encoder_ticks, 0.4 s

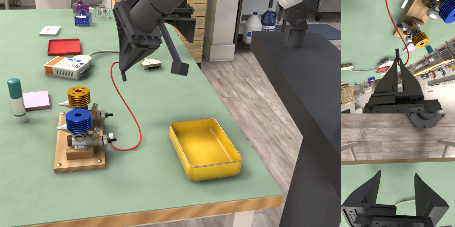R joints 0 27 94 59 87 -3, 397 -295 59, 0 4 -100, -6 100 4, 75. L joints 19 29 81 28 84 -30, 565 133 135, 59 -32 -74, 69 67 26, 7. Camera 505 824 435, -5 -86 -51, -100 3 4
2048,2352,3114,2723,3043,2010,75,2260,2375,2973,2371,2999,1705,7

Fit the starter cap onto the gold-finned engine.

2048,2352,3114,2723,3043,2010,75,2222,2337,3065,2190,2962,1789,0
